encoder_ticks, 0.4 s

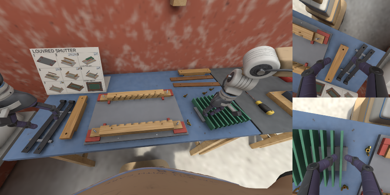R joints 119 55 -130 116 -68 6 51, 336 -376 70, 0 0 -100, -11 99 0, 18, tips 0 -18 146, 0 16 146. L joints 143 54 -130 126 -77 26 90, 307 360 188, 0 0 -100, -43 90 0, 53, tips 0 35 146, 0 -35 146. Torso joints 514. Base. Camera 97 -8 530, 65 -7 -76, -10 -99 0
3396,2673,567,3372,1274,2120,2627,18,0,-18,146,0,16,146,3679,2662,566,3483,1171,2339,3071,53,0,35,146,0,-35,146,514,0,0,2048

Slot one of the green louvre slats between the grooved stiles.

3323,2679,593,3354,1290,2074,2613,9,0,-12,146,0,12,146,3679,2664,565,3486,1171,2337,3073,54,0,35,146,0,-36,146,515,0,0,2048
